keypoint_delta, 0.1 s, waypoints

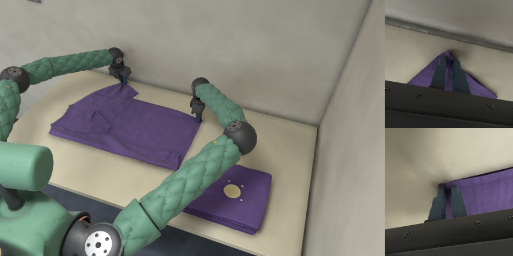R 66 1178 1245, 0 100 0, -34 0 -94, 11. L -355 1176 1537, 8 97 23, 94 0 -34, 12. Base. Camera 1192, 2 71 71, 100 -3 0

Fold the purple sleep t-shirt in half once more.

R499504498500500496503500504 L499504499495499502504499499 B500500500
